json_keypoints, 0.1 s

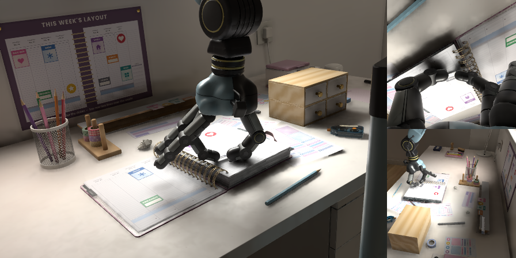R 328 -142 34, 10 5 -99, 67 74 10, 13, tips 0 -19 158, 30 125 157, 0 17 160, -30 123 158. Base. Camera -101 385 361, 65 -68 -36, -74 -66 -9
{"arm": {"points": [316.3, -147.8, 153.1, 317.6, -154.4, 32.2, 339.2, -130.3, 35.5], "thumb": [0.0, -18.9, 157.9], "index": [30.3, 124.8, 156.9], "middle": [0.0, 16.9, 160.4], "ring": [-30.3, 123.3, 158.3]}, "base": [0.0, 0.0, 0.000]}

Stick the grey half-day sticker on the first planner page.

{"arm": {"points": [317.3, -147.7, 153.0, 318.5, -154.4, 32.1, 340.3, -130.1, 35.4], "thumb": [0.0, -19.2, 158.3], "index": [30.3, 124.6, 156.7], "middle": [0.0, 17.0, 160.3], "ring": [-30.3, 125.5, 156.3]}}
